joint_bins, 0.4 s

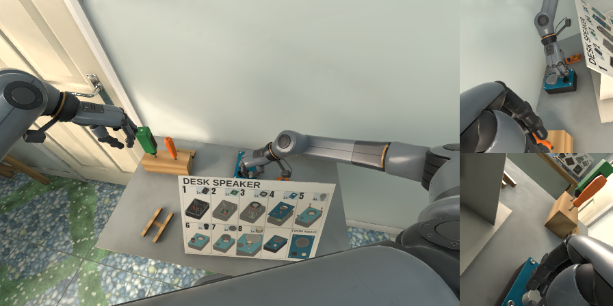R joints 35 64 -70 87 -69 31 113, 475 -168 70, 1 0 -100, 35 93 1, 10, tips 16 32 123, 25 58 124, 6 59 124, -14 43 57. L joints 25 61 -15 118 92 -79 -32, 505 202 315, 0 0 -100, -25 97 0, 5, tips 17 -36 124, 24 -58 125, 6 -58 124, -13 -40 67. Torso joints 769. Base. Head -11 54. Camera 119 -14 734, 57 -12 -81, -20 -98 0

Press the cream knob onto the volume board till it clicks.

128 132 129 133 128 128 130 0 127 121 132 128 133 130 128 131 130 128 128 128 127 129 129 129 128 128 128 14 128 128 128 128 128 128 128 128 128 128 128 128 128 128 128 128 128 128
